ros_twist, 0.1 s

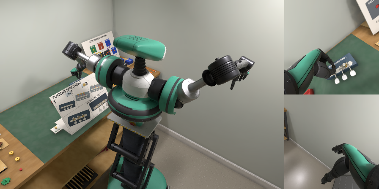R 391 -450 418, 0 0 -100, 100 0 0, 96, tips 15 -12 123, 21 106 124, 4 106 125, -13 107 122, -28 104 102. L 243 760 86, 0 6 -100, -12 -99 -6, 2, tips 15 -36 124, 16 -61 126, 7 -45 63, -10 -43 56, -22 -42 51. Base. Camera -763 -431 1092, 69 37 -62, 50 -86 5

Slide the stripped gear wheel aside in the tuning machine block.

right_twist: {linear: {x: 0.000, y: 0.000, z: 0.000}, angular: {x: 0.00, y: 0.00, z: 0.00}}
right_gripper: {position: 0.096}
right_thumb: {thumb_x: 0.000, thumb_y: 0.000, thumb_z: 0.000}
right_index: {index_x: 0.000, index_y: 0.000, index_z: 0.000}
right_middle: {middle_x: 0.000, middle_y: 0.000, middle_z: 0.000}
right_ring: {ring_x: 0.000, ring_y: 0.000, ring_z: 0.000}
right_little: {little_x: 0.000, little_y: 0.000, little_z: 0.000}
left_twist: {linear: {x: -0.046, y: 0.006, z: -0.001}, angular: {x: 0.00, y: 0.00, z: 0.05}}
left_gripper: {position: 0.000}
left_thumb: {thumb_x: 0.000, thumb_y: 0.000, thumb_z: 0.000}
left_index: {index_x: 0.000, index_y: 0.000, index_z: 0.000}
left_middle: {middle_x: 0.000, middle_y: 0.000, middle_z: 0.000}
left_ring: {ring_x: 0.000, ring_y: 0.000, ring_z: 0.000}
left_little: {little_x: 0.000, little_y: 0.000, little_z: 0.000}
cmd_vel: {linear: {x: 0.012, y: 0.001}, angular: {z: -0.02}}
